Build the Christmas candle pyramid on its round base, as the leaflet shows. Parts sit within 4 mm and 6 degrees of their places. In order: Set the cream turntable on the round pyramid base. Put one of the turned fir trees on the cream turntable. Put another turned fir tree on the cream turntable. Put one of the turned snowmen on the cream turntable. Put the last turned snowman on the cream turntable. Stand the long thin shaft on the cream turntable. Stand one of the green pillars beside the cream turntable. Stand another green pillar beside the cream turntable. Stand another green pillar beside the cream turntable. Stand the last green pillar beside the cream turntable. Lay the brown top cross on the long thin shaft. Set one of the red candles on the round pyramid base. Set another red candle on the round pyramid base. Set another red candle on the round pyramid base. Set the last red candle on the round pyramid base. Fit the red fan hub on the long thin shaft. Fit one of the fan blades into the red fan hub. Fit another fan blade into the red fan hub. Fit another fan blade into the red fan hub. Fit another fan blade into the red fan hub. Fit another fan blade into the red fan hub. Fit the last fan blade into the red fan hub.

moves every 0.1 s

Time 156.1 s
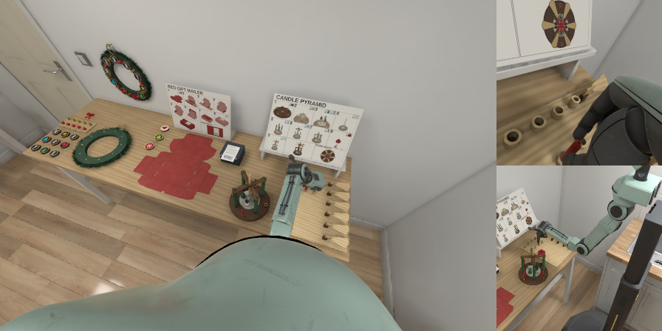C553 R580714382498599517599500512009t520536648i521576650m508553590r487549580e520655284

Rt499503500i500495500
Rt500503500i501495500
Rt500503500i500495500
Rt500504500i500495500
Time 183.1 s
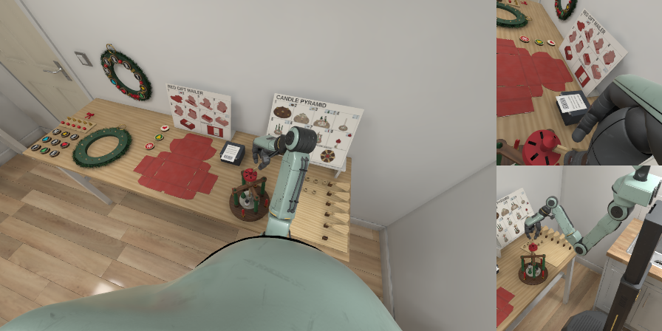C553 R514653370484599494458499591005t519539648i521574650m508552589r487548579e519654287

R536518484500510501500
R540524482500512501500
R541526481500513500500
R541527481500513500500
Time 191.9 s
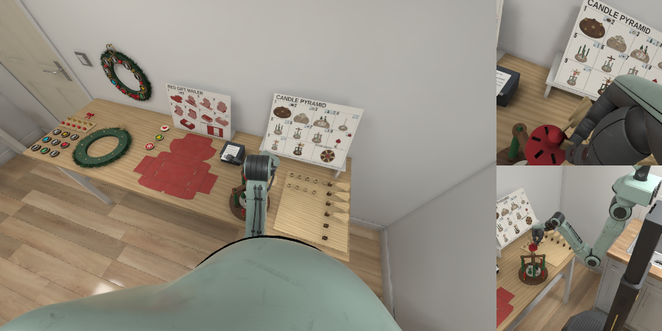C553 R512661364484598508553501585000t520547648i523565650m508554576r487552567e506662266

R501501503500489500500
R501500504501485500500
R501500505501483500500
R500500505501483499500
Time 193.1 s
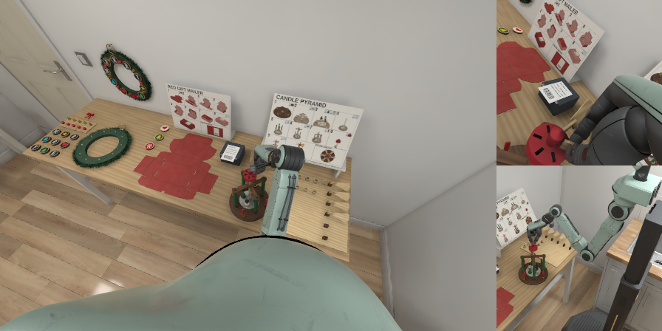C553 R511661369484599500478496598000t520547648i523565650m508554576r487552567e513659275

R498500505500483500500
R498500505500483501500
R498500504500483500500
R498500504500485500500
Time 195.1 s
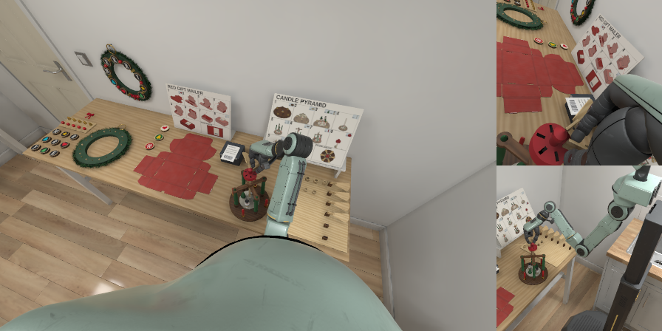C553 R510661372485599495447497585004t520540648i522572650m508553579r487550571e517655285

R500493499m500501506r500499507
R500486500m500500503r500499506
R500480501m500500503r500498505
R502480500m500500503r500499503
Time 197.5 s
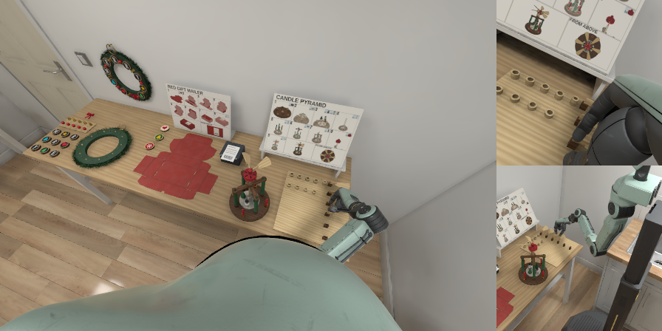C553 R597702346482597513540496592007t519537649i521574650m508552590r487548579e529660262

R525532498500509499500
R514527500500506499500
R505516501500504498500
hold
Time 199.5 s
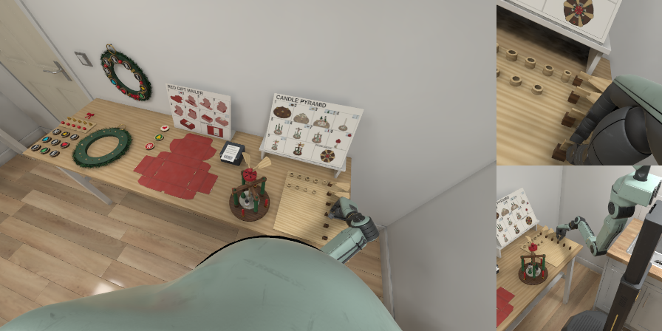C553 R602718346484598514547495588000t519547648i522565650m508552585r487549575e530659262

R500490500m500500496r500500497
R500488500m500500496r500501497
R500488500
R500492500m500500496r500501497
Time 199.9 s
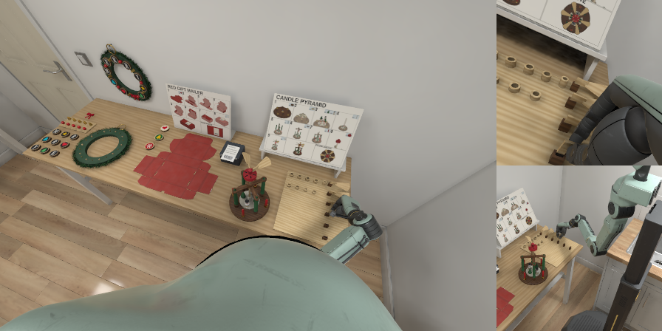C553 R602713346484598514547495588000t519547648i523565650m508552580r487550571e530659262

hold
Rm500501497r500501497
hold
R499499500
R491493502500501500500t502510497m500502499r500501499
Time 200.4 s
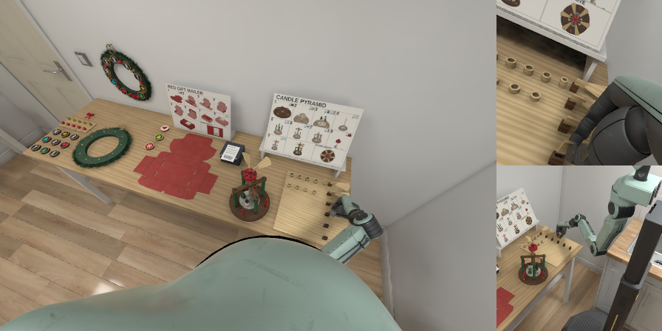C553 R602713346484598514547495588000t519547648i523565650m508553577r487551568e530659262

R480485504
R469478506500501500500
R462473507499501499500
R458471508499501499500
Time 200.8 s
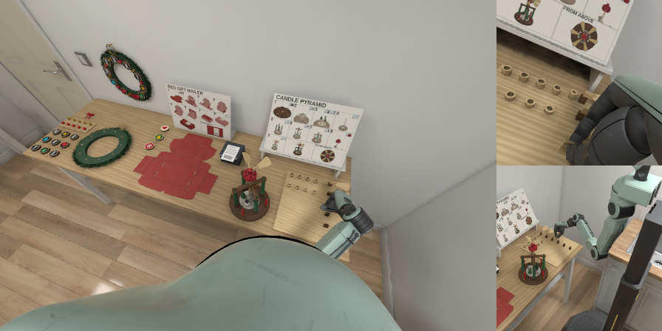C553 R590704348485598514548495587000t520547648i523565650m508554576r487551568e522662259

R458470508499501500500
R459471508
R459471509500501500500
R458471509499502500500
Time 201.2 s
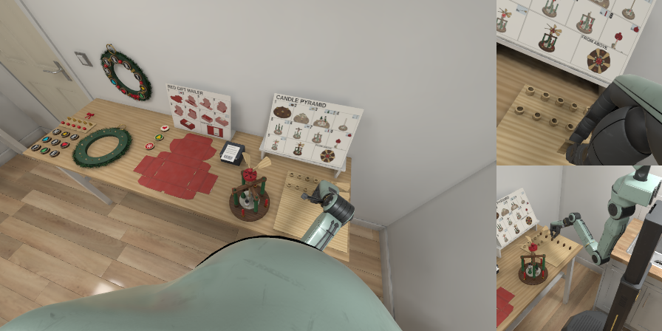C553 R572690352487598513550495586000t520547648i523565650m508554576r487551568e513663255

R458471508
R458471508499501500500
R459472508
R459472509500501500500
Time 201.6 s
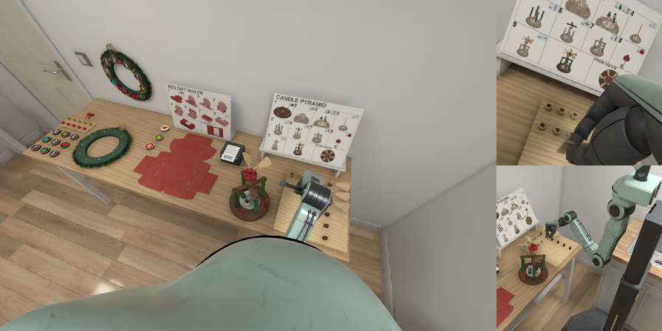C553 R554677355488599512552496585000t520547648i523565650m508554576r487551568e510663255

R458472509499501500500
R457472509
R457473509499501500500
R457474509
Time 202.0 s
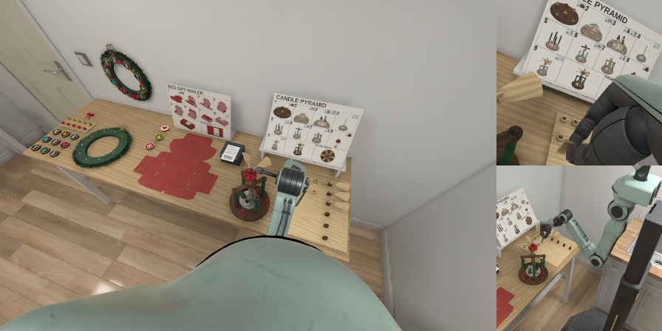C553 R535665359489599512554496584000t520547648i523565650m508554576r487551568e509663259

R457475509499501500500
R457478509
R460483508499501500500
R470493506
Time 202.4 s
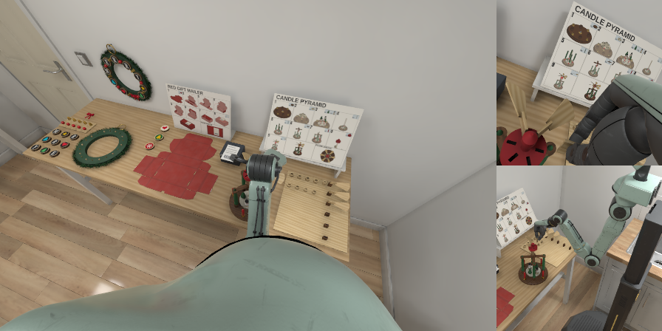C553 R516656363491599511556496583000t520547648i523565650m508554576r487551568e506661268

R481502504
R492505502
R498502500500500501500
hold
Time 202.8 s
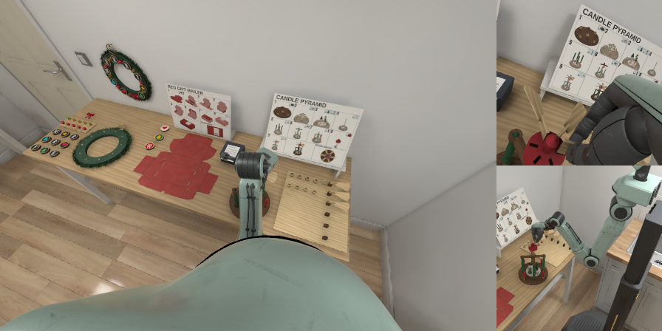C553 R511657364490599511556497583000t520547648i523565650m508554576r487551568e504661269

hold
hold
R502501501499498501500
R503502502498496501500
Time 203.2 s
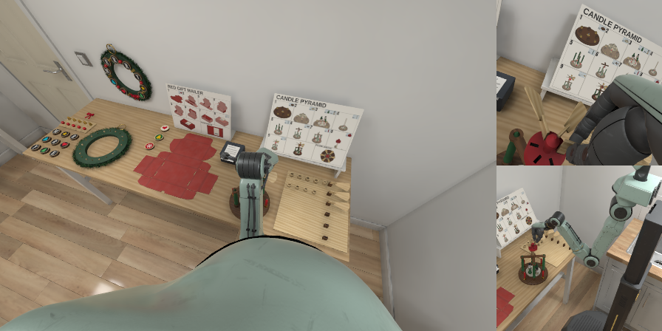C553 R511657364489599510555498583000t520547648i523565650m508554576r487551568e505661269

R502502502
R500502501
R500502500
R500503500
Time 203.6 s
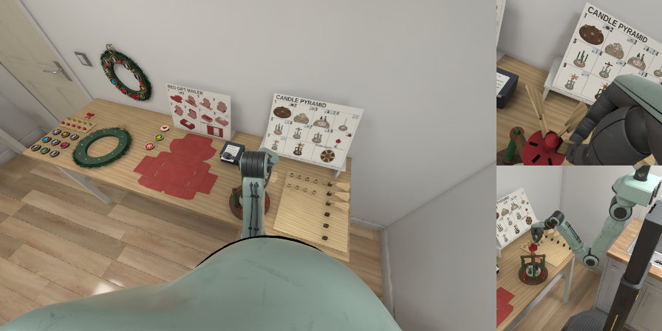C553 R512658364489599508553499585000t520547648i523565650m508554576r487551568e505661269

R500503500
R500503500
Rt503509497
hold
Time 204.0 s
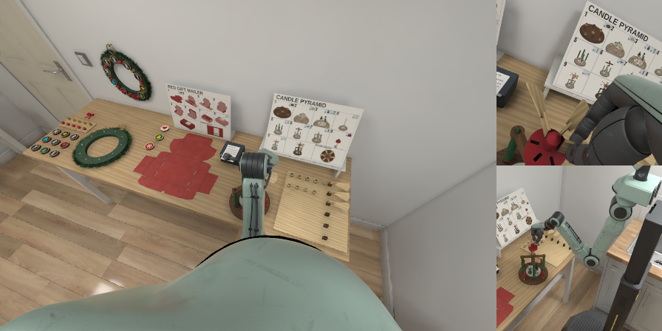C553 R512659364489599509553499585000t520547648i523565650m508554576r487551568e505661268

hold
hold
hold
R501502500499499501500
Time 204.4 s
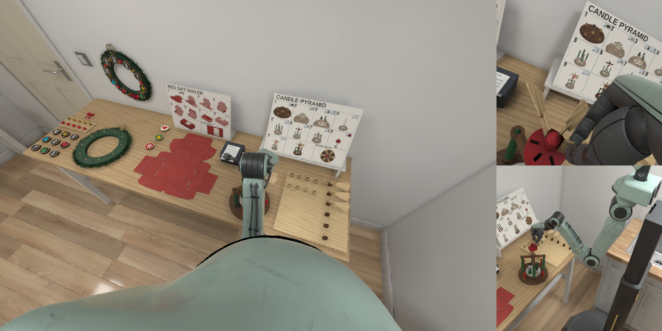C553 R512659364489599508553499585000t520547648i523565650m508554576r487551568e505661268

R501504500499498501500
R500505501499498501500
R500505501499497501500
R501503502500493501500
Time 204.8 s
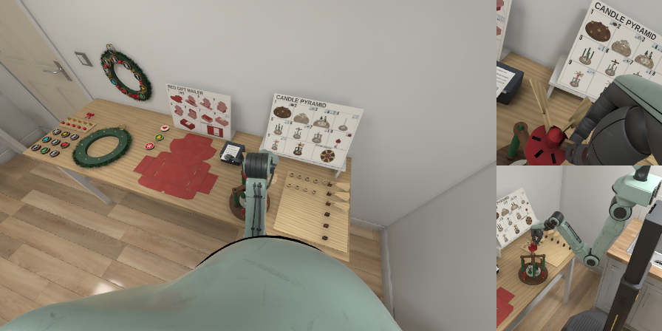C553 R512661365487599506549501587000t520547648i523565650m508554576r487551568e506661268

R501501503500489501500
R501500503501486500500
R501500504502484499500
R501500504502483500500
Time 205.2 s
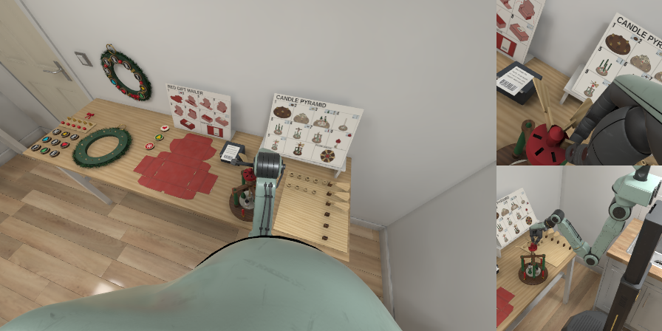C553 R512661366486599505528500596000t520547648i523565650m508554576r487551568e508661268

R500499503502483500500
R500499503502483500500
R500500504502483500500
R500500504502484501500
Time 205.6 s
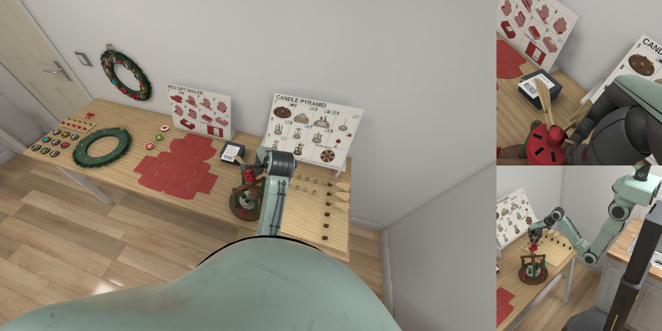C553 R512661368485599504502497600000t520547648i523565650m508554576r487551568e510661270

R499500504502484501500
R499500504501483500500
R499500504500483500500
R499500505500483501500
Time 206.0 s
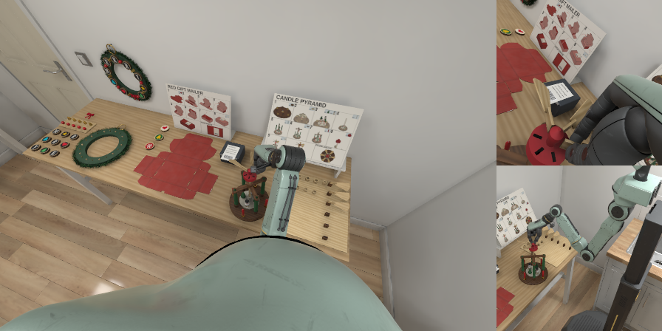C553 R511661369484599501477496597000t520547648i523565650m508554576r487551568e513659275

R498500505500483501500
R498500505500483500500
R498499505500484500500
R498500504500486500500
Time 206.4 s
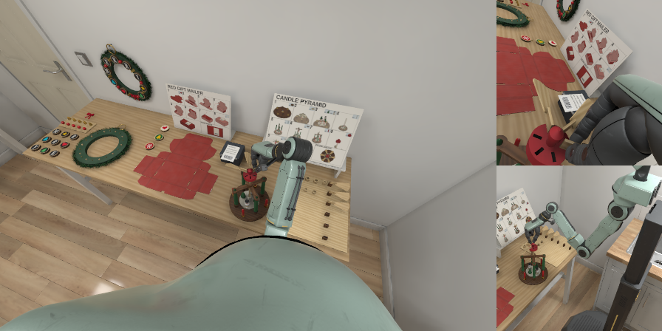C553 R511661371484599497453495588000t520547648i523565650m508554576r487551568e517657282

R498500502500489500500
R498500501500494500500
hold
R500500500
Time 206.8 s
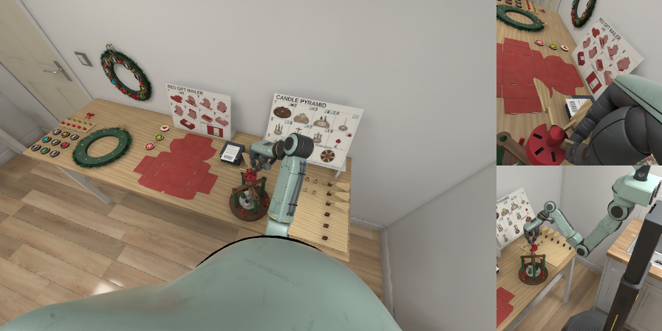C553 R510661372484599495446495584000t520547648i523565650m508554576r487551568e518655284

hold
Rt501507498i500492497
R500500499t500502499i500497499
R499500499t500499500i501500500
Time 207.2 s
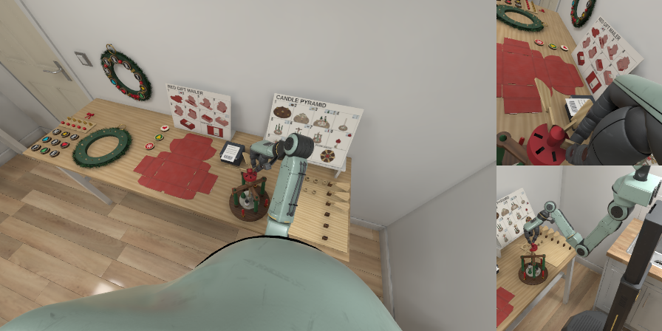C553 R510661372484599495446495584000t520546648i522565650m508554576r487551568e518655284

Ri501501500
hold
Rt501499500i500501500
Rt500497500i499503500
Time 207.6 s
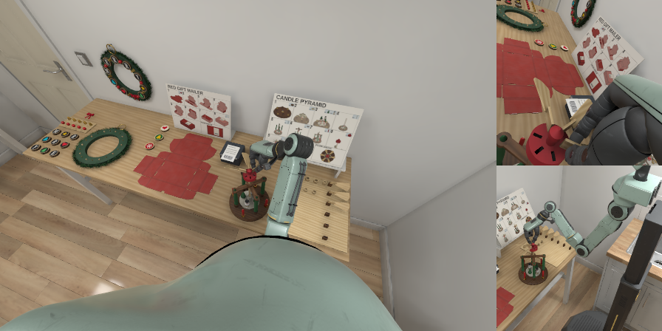C553 R510661372484599495446495584000t520545648i523567650m508554576r487551568e518655284

Rt500494500i499507500m500499504r500499503
Ri498506500m500498508r500498507
R500500500500499500500m500496507r500497508
R500499500i499501500m500499506r500498508
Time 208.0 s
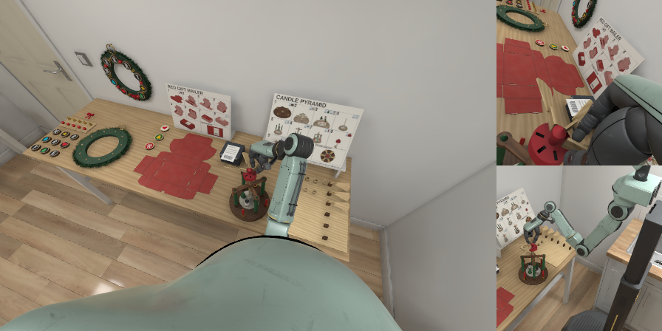C553 R510661372484599495445495584004t520540648i521573650m508551584r487549575e518655284

R500493500m499502504
R500486500m499502504r500500503
R500480500m500500503r500500502
R502480500500501500500t499500500m500500502
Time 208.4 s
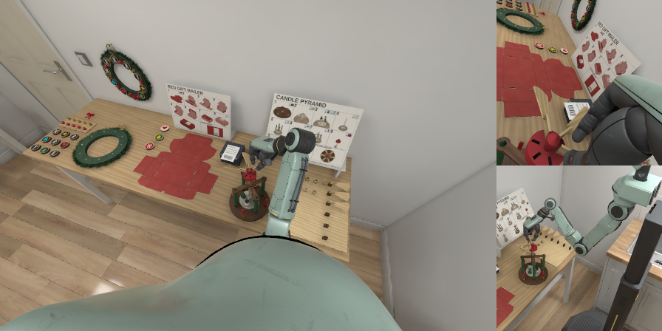C553 R510654372484599495446495584004t520539648i521573650m508553588r487548579e519654287

R512491501500504500500m500500502
R525504502500507501500t500498501i500502500
R539513501499511501500
R547517500499513501500t500499500
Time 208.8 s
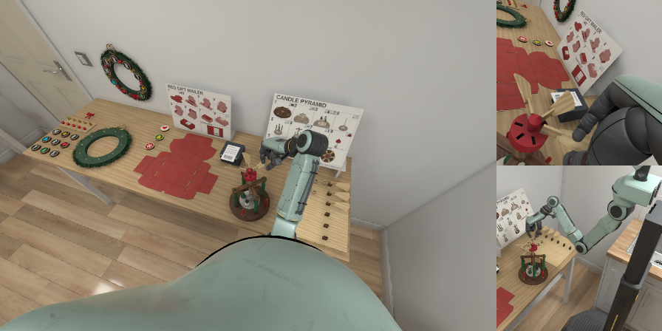C553 R523657372483598497457496590007t520538649i521574650m508553590r487548580e522654286

R550518499500514500500
R550519499500515500500
R550520498500515500500
R550520497500515500500
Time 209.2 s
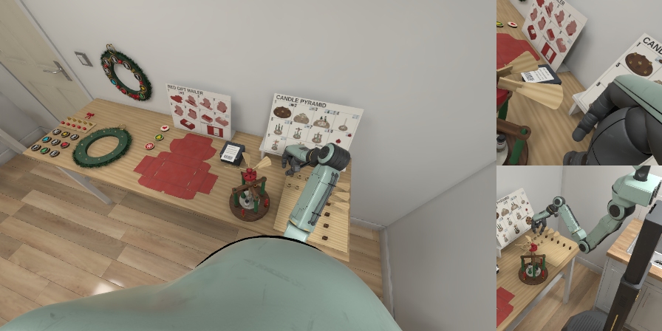C553 R545665371481598500478495597007t520538649i521575650m508553590r487548580e527655281

R549520495500515500500
R549521495500515500500
R549522494500515499500
R548523493500514499500
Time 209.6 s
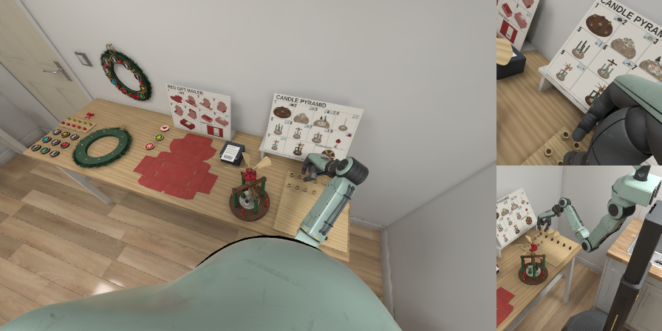C553 R566675369481598504500496600007t520538649i521575650m508553590r487548580e531655277

R547524492500514500500
R547524492500515500500
R546526492500515499500
R545528491501514499500
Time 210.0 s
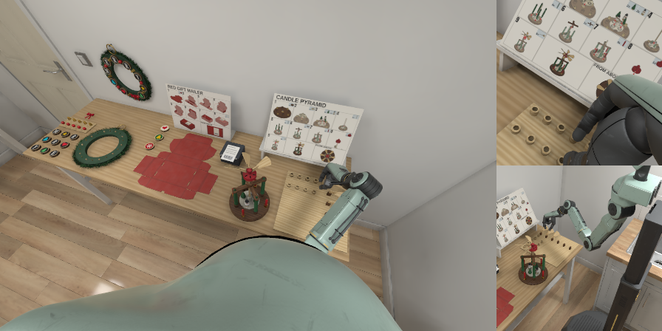C553 R587686366481598509522496597007t520538649i521575650m508553590r487548580e535655274

R543530490501514499500
R540533490500514499500
R535537491500513500500
R529540492501511500500
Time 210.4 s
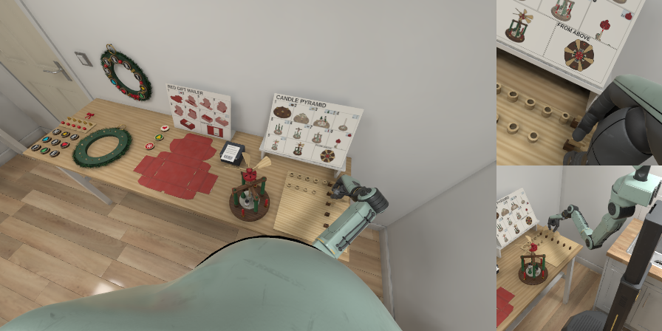C553 R603701362482597513541496591007t520538649i521575650m508553590r487548580e538654272

R519536494500508499500
R509529497500506498500
R503516500
hold
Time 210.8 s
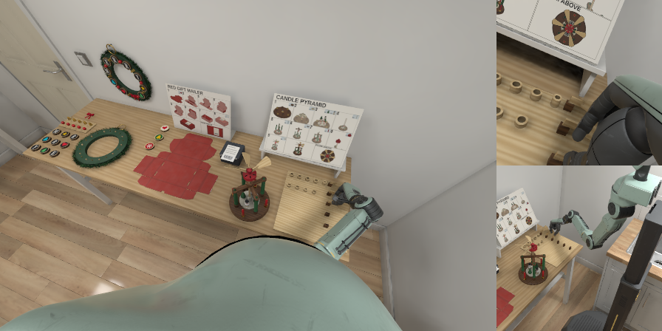C553 R608711360483598514547495588007t520538649i521575650m508553590r487548580e539655271

hold
R499500500500500500500
R500501500
R500508499
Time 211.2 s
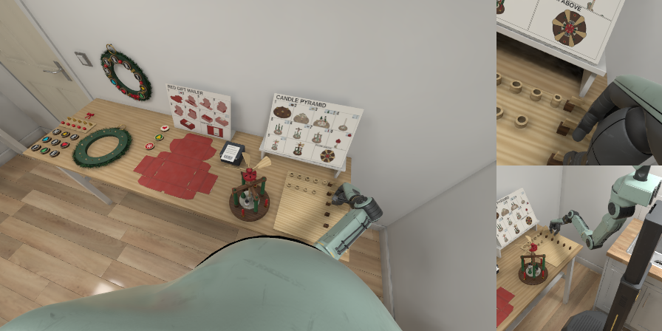C553 R608712360484598514547495588007t520538649i521575650m508553590r487548580e539655271

R499514498t500501500i500498500
R499516498t500505500i500495500
R500513500i500495500
R500508500t500504500i501494500
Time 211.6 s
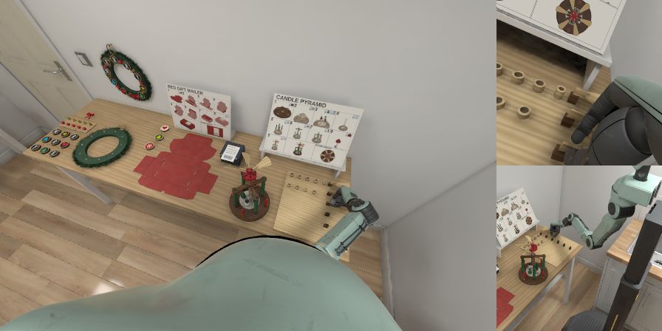C553 R607718360483598514547495588000t520542649i521570650m508553590r487548580e539655271

Rt500504500i501494500
Rt500504500i501494500
Rt500504500i501494500
Ri500497500
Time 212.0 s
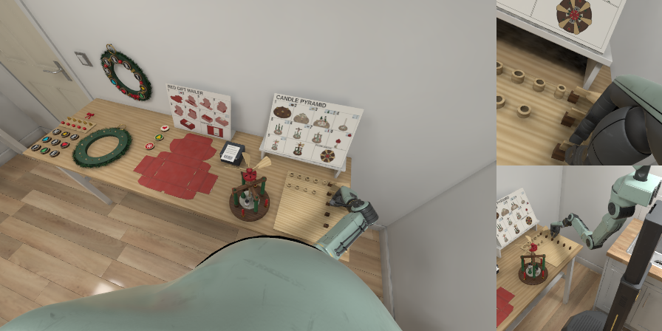C553 R607718360484598514547495588000t520545649i522565651m508553590r487548580e539655271

Rt500503499i500495498m500500499r500500499
Rt500507498i501492497m500500496r500500497
Rt501510496i502489495r500500496
R500495500i502490496m500500496
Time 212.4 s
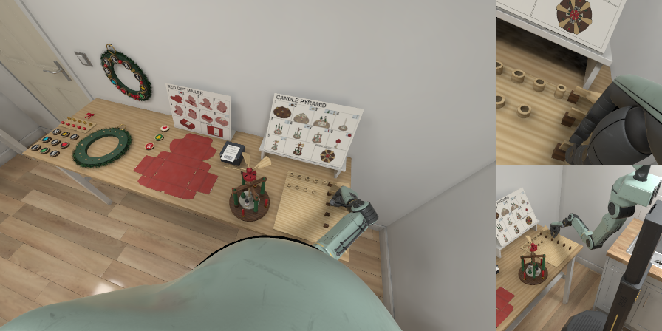C553 R607718360484598514547495588000t520546648i522564650m508553586r487548576e539655271

R500490500t501511497i502489497m500500496r500500496
R500487500t501510497m500500496
R500488500m500500496r500500497
R500492500m500500496r500501497
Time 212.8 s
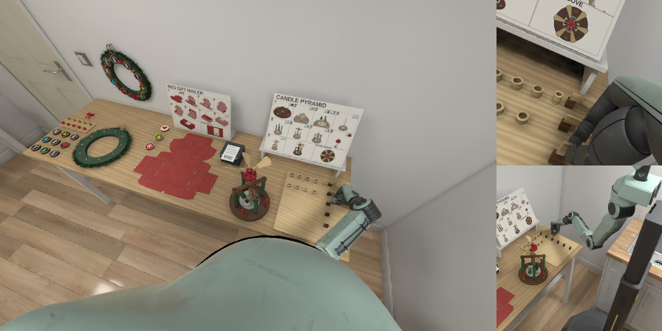C553 R607713360484598514547495588000t520546649i523563651m508553581r487548573e538655271

hold
Rm500500497r500501497
Rm500500497r500501497
R498499500
R489493501500501500500m500501498r500501498
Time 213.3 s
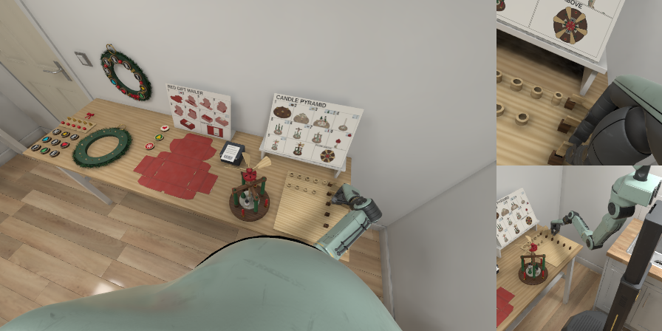C553 R607713360484598514547495588000t520546649i523563651m508553577r487550569e538655271

R479485501
R468477501r500502499
R460472502499501499500
R456471502499501499500
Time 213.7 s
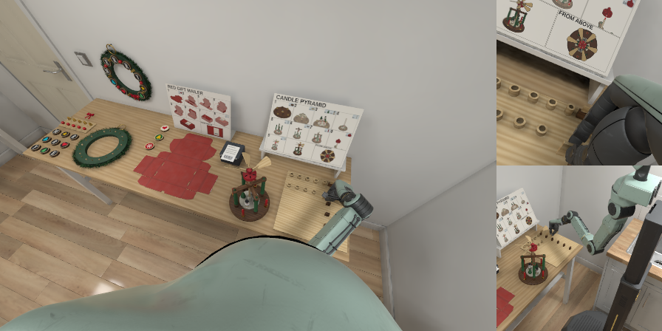C553 R594703360485598514548495587000t520546649i523563651m508554576r487552567e529659267

R456471502500501500500
R456471502500501500500
R456470503499501500500
R456470503499501500500
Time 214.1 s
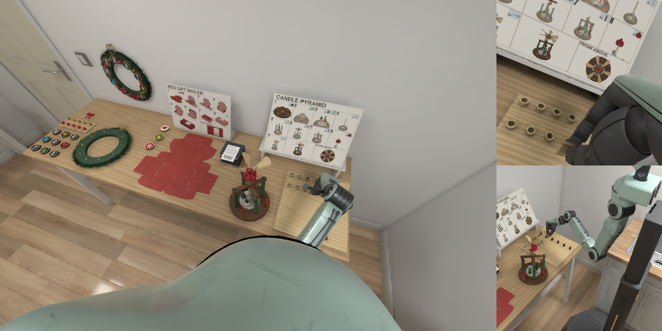C553 R575690361487598514550495586000t520546649i523563651m508554576r487552567e519662262

R456471502499501500500
R456471502499501500500
R455471502499501500500
R455472503
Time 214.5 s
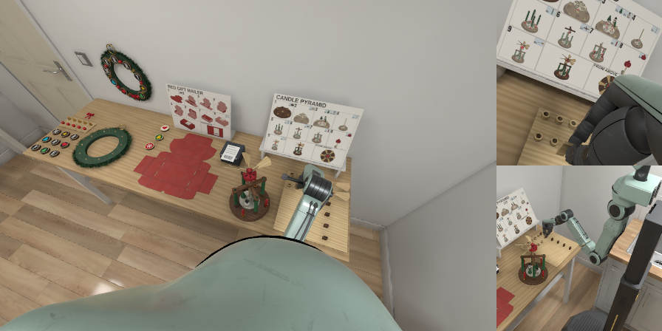C553 R556677362489598513552495585000t520546649i523563651m508554576r487552567e513663260

R455472503499500500500t502511496i501490496
R455472503499501499500
R455473503
R454474502499501500500
